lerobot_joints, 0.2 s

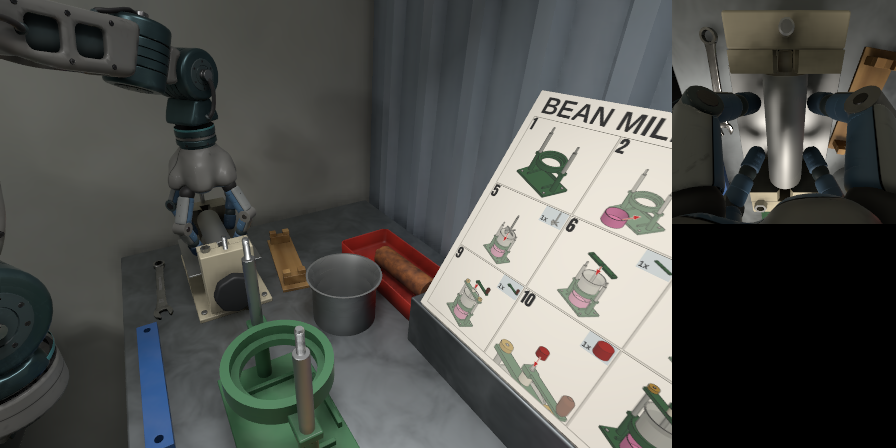R joints 29 -61 4 109 0 67 81, 489 91 96, 0 0 -100, 65 -76 0, 73, tips 0 -46 157, 46 0 157, 0 46 157, -45 0 157. Torso joints 518. Base. Camera 366 -527 431, 45 75 -48, 85 -52 -2
{"j1.pos": 29.4, "j2.pos": -60.7, "j3.pos": 4.3, "j4.pos": 109.2, "j5.pos": 0.1, "j6.pos": 66.6, "j7.pos": 80.7, "grip.pos": 45, "thumb_x.pos": 0.0, "thumb_y.pos": -45.8, "thumb_z.pos": 157.2, "index_x.pos": 45.9, "index_y.pos": 0.0, "index_z.pos": 157.3, "middle_x.pos": 0.0, "middle_y.pos": 46.1, "middle_z.pos": 157.1, "ring_x.pos": -45.5, "ring_y.pos": 0.0, "ring_z.pos": 157.1, "t1.pos": 518.5, "forward.pos": 0.0, "left.pos": 0.0, "turn_left.pos": 0.0}

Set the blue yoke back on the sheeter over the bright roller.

{"j1.pos": 28.8, "j2.pos": -59.9, "j3.pos": 2.9, "j4.pos": 106.8, "j5.pos": 0.1, "j6.pos": 70.3, "j7.pos": 80.6, "grip.pos": 41, "thumb_x.pos": 0.0, "thumb_y.pos": -43.7, "thumb_z.pos": 156.7, "index_x.pos": 42.5, "index_y.pos": 0.0, "index_z.pos": 156.8, "middle_x.pos": 0.0, "middle_y.pos": 42.9, "middle_z.pos": 156.5, "ring_x.pos": -42.0, "ring_y.pos": 0.0, "ring_z.pos": 156.6, "t1.pos": 518.5, "forward.pos": 0.0, "left.pos": 0.0, "turn_left.pos": 0.0}
